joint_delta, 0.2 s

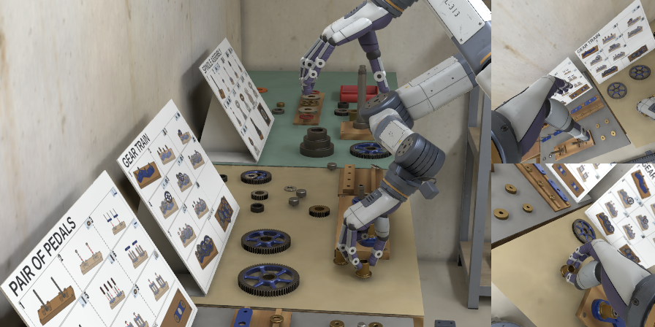R joints 59 -4 -93 100 22 -91 84, 401 176 37, 0 0 -100, 96 29 0, 13, tips 15 34 124, 24 62 125, 5 62 125, -10 40 61, -21 39 56. L joints 99 75 -55 119 88 -100 42, 440 337 418, 0 0 -100, -100 0 0, 96, tips 15 12 123, 21 -106 124, 4 -106 125, -13 -107 122, -28 -104 102. Torso joints 712. Base. Camera 415 1590 727, 14 -93 -33, -99 -14 -2

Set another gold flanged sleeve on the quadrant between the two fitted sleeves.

R525516530546529464491487t502519493i498489496m500491496r500500498l500500498 L500500500501500500501500 B500500500
